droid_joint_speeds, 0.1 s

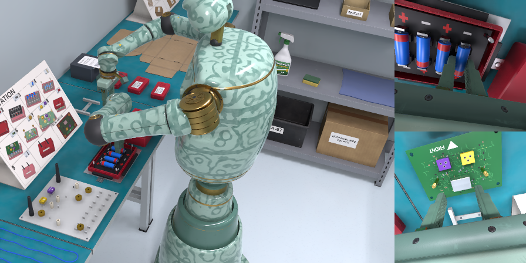R joints 80 44 -99 88 -125 83 30, 500 -259 65, 1 0 -100, 13 99 0, 48. L joints 75 9 -105 93 94 -88 -71, 373 -13 28, 0 0 -100, -12 -99 0, 17. Torso joints 367. Base. Camera -62 1337 1226, 8 -79 -61, -98 -18 10

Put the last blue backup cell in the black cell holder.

[0.00, 0.00, 0.00, 0.01, 0.00, 0.00, 0.00, 0.56, 0.00, 0.00, 0.00, 0.01, 0.00, 0.00, 0.01, 0.92, 0.000, 0.000, 0.000, 0.00]
